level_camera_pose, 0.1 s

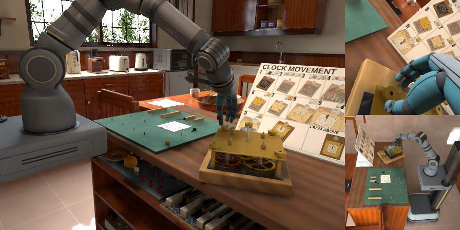R 159 206 720, 0 100 0, 67 0 74, 33, tips 12 16 104, 20 62 106, 5 62 105. Base. Camera 323, 0 26 97, 100 -1 0
R540551430500600500567500574033t500500500i500500500m500500500 B500500500

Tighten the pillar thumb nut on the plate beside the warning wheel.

R540555430500600500567500574032t500501500
